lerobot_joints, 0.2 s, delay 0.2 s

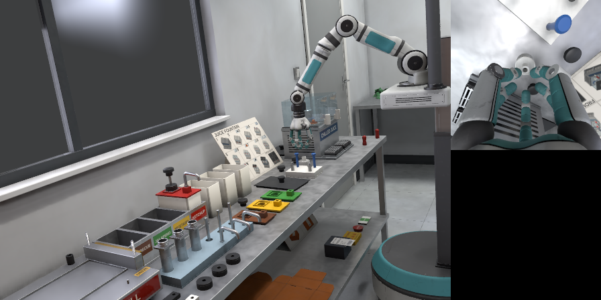R joints -22 48 98 1 35 40, 570 208 116, 0 0 -100, 95 -32 0, 36, tips 0 -26 147, 24 -8 147, 16 21 147, -15 21 146, -25 -8 147. Torso joints 762. Base. Camera -328 2183 616, 56 -80 -21, -83 -54 -14
{"j1.pos": -21.9, "j2.pos": 47.5, "j3.pos": 97.9, "j4.pos": 0.6, "j5.pos": 34.5, "j6.pos": 40.1, "grip.pos": 23, "thumb_x.pos": 0.0, "thumb_y.pos": -26.1, "thumb_z.pos": 146.8, "index_x.pos": 24.5, "index_y.pos": -8.2, "index_z.pos": 146.8, "middle_x.pos": 15.5, "middle_y.pos": 21.2, "middle_z.pos": 146.7, "ring_x.pos": -15.3, "ring_y.pos": 21.2, "ring_z.pos": 146.3, "little_x.pos": -24.9, "little_y.pos": -7.9, "little_z.pos": 146.7, "t1.pos": 762.3, "forward.pos": 0.0, "left.pos": 0.0, "turn_left.pos": 0.0}

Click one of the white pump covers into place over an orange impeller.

{"j1.pos": -21.9, "j2.pos": 53.5, "j3.pos": 95.8, "j4.pos": 0.6, "j5.pos": 30.6, "j6.pos": 40.0, "grip.pos": 23, "thumb_x.pos": 0.0, "thumb_y.pos": -26.3, "thumb_z.pos": 147.0, "index_x.pos": 24.9, "index_y.pos": -8.2, "index_z.pos": 146.8, "middle_x.pos": 15.7, "middle_y.pos": 21.2, "middle_z.pos": 147.1, "ring_x.pos": -15.1, "ring_y.pos": 21.0, "ring_z.pos": 146.7, "little_x.pos": -25.0, "little_y.pos": -7.9, "little_z.pos": 146.6, "t1.pos": 762.3, "forward.pos": 0.0, "left.pos": -0.1, "turn_left.pos": 0.0}
